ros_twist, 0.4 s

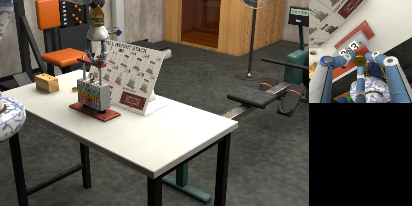R 493 -201 259, 0 0 -100, -92 -39 0, 23, tips 0 -21 146, 16 10 146, -16 10 146. Base. Camera -611 -1532 773, 68 62 -39, 67 -74 0

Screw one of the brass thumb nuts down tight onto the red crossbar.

twist: {linear: {x: 0.002, y: 0.003, z: 0.000}, angular: {x: 0.00, y: 0.00, z: -0.86}}
gripper: {position: 0.008}
thumb: {thumb_x: 0.000, thumb_y: 0.000, thumb_z: 0.000}
index: {index_x: 0.002, index_y: 0.005, index_z: 0.003}
middle: {middle_x: -0.005, middle_y: 0.001, middle_z: 0.004}
cmd_vel: {linear: {x: 0.000, y: 0.000}, angular: {z: 0.000}}
